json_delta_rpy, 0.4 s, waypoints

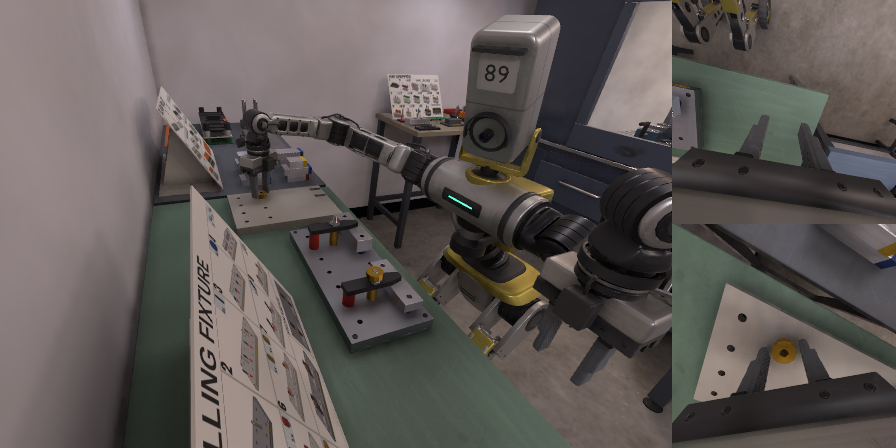R 473 -434 20, 0 0 -100, -82 -57 0, 41. L 329 376 119, 0 0 -100, 8 100 0, 42. Base. Camera 722 474 449, -43 -75 -50, -88 47 6

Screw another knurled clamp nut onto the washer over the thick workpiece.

{"right": {"position": {"x": -0.2, "y": 0.3, "z": -4.7}}, "left": {"position": {"x": 0.0, "y": 0.1, "z": -0.1}}}
